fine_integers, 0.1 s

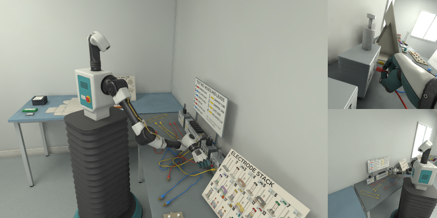R 253 -720 37, 10 -54 -83, -64 -68 36, 0, tips 16 44 104, 19 52 107, 7 45 63, -10 43 56, -22 42 51. Base. Camera -766 -1163 846, 73 58 -37, 64 -77 4
25290,-72003,3668,24641,-8518,3877,0,1595,4371,10374,1921,5168,10704,677,4452,6283,-1045,4329,5571,-2194,4169,5109,0,0,0

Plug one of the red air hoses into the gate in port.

26508,-72468,4330,24706,-8363,3982,0,2047,5895,9350,2418,3181,9215,674,4437,6367,-1069,4365,5543,-2151,4167,5118,4,-3,0
